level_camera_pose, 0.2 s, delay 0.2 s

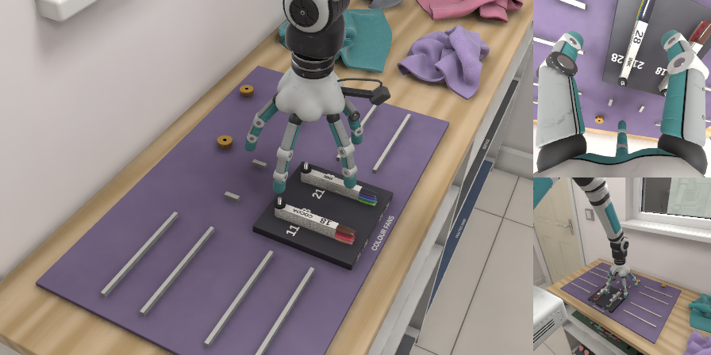R 66 632 767, 0 100 0, -91 0 -41, 158, tips 0 -88 147, 84 -27 147, 52 72 147, -52 72 147, -85 -28 147. Base. Camera 713, 0 67 74, 100 -1 0
R516658442500600500409500459158t500500500i500500500m500500500r500500500l500500500 B500500500

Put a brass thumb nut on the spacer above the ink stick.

R513656444500600500425500434131t500515500i484505500m490486500r509486500l516505500
